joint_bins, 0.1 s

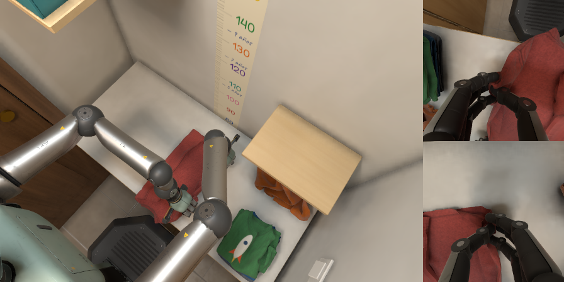R joints 90 9 -121 56 -60 9 -129, 685 -131 39, 14 -4 -99, 0 -100 4, 0, tips 0 -6 144, 23 -5 144, 0 11 148, -23 -5 143. L joints 79 4 -96 95 -68 -12 97, 421 -142 79, 1 -28 -96, -14 95 -28, 0, tips 0 3 141, 23 0 143, 0 -13 148, -23 0 143. Torso joints 742. Base. Camera 372 -292 1176, 28 21 -94, 62 -78 1

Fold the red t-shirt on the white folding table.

128 128 129 128 128 127 129 1 128 128 128 128 128 128 128 128 128 128 128 128 128 132 129 132 129 127 124 0 128 128 128 128 128 128 128 128 128 128 128 128 128 128 128 128
